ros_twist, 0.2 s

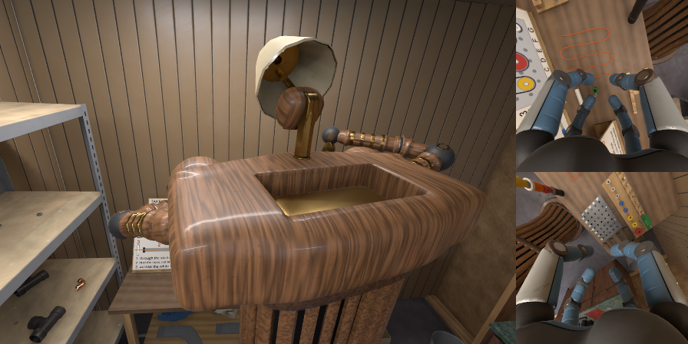R 441 -386 590, 0 0 -100, -17 -99 0, 49, tips 0 -34 179, 35 0 179, 0 34 179, -35 0 179. L 638 77 249, -15 -34 -93, -95 -19 23, 46, tips 0 33 179, 33 0 179, 0 -33 179, -33 0 179. Base. Camera -453 298 1127, 86 -33 -39, -33 -94 5

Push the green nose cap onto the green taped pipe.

right_twist: {linear: {x: 0.000, y: 0.000, z: 0.000}, angular: {x: 0.00, y: 0.00, z: 0.00}}
right_gripper: {position: 0.049}
right_thumb: {thumb_x: 0.000, thumb_y: 0.000, thumb_z: 0.000}
right_index: {index_x: 0.000, index_y: 0.000, index_z: 0.000}
right_middle: {middle_x: 0.000, middle_y: 0.000, middle_z: 0.000}
right_ring: {ring_x: 0.000, ring_y: 0.000, ring_z: 0.000}
left_twist: {linear: {x: 0.109, y: 0.036, z: -0.218}, angular: {x: 0.57, y: -0.25, z: -0.09}}
left_gripper: {position: 0.047}
left_thumb: {thumb_x: 0.000, thumb_y: 0.000, thumb_z: 0.000}
left_index: {index_x: 0.000, index_y: 0.000, index_z: 0.000}
left_middle: {middle_x: 0.000, middle_y: 0.000, middle_z: 0.000}
left_ring: {ring_x: 0.000, ring_y: 0.000, ring_z: 0.000}
cmd_vel: {linear: {x: 0.000, y: 0.000}, angular: {z: 0.00}}
